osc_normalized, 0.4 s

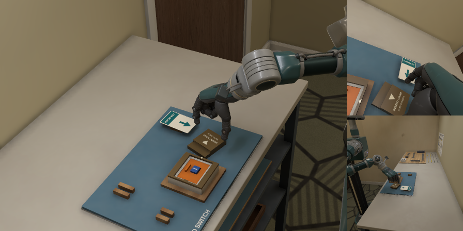R 413 -334 69, 8 13 -99, 89 -46 1, 48, tips 15 3 125, 15 90 126, 6 43 74, -10 40 66, -22 39 59. Camera 161 612 920, 26 -72 -64, -95 -30 -6

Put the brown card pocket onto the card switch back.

[-0.022, -0.073, -0.011, 0.018, 0.005, -0.024, -0.05, 0.000, 0.000, 0.000, 0.000, 0.000, 0.000, 0.000, 0.000, 0.000, 0.000, 0.000, 0.000, 0.000, 0.000, 0.000]
